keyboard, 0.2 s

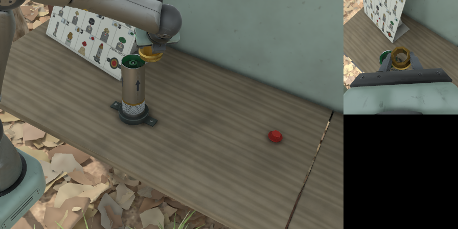R -17 677 956, -15 75 65, 97 -1 23, 47. Base. Camera 967, 4 71 70, 100 -6 0

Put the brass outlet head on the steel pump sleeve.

> a32 f5 s3 q6 x13
